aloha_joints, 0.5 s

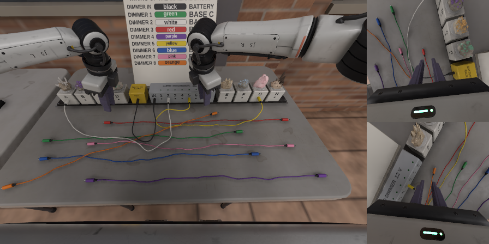R joints 98 13 -105 76 -93 82 130, 565 -85 106, 19 -15 -97, -91 -40 -11, 26. L joints 94 41 -98 89 -99 93 132, 531 287 107, 6 25 -97, 99 -10 4, 26. Torso joints 284. Base. Head 0 53. Camera 144 0 506, 61 0 -79, 0 -100 0
[1.645, 0.711, -1.717, 1.545, -1.731, 1.617, 2.312, 0.20, 1.717, 0.233, -1.834, 1.327, -1.617, 1.428, 2.260, 0.20, 0.284, 0.000, 0.000, 0.000, 0.001, 0.919]

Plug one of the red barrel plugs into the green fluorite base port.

[1.603, 0.678, -1.738, 1.481, -1.728, 1.650, 2.427, 0.20, 1.680, 0.261, -1.855, 1.294, -1.614, 1.435, 2.314, 0.20, 0.284, 0.000, 0.000, 0.000, 0.004, 0.919]
